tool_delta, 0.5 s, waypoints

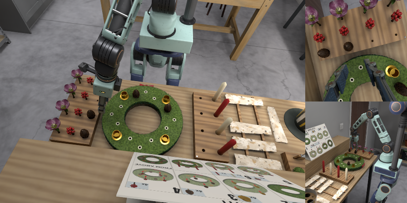R -153 612 388, -20 98 2, 10 0 100, 46. Base. Camera 716, 6 83 55, 100 -7 0

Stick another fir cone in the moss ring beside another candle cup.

R558486530500501501500
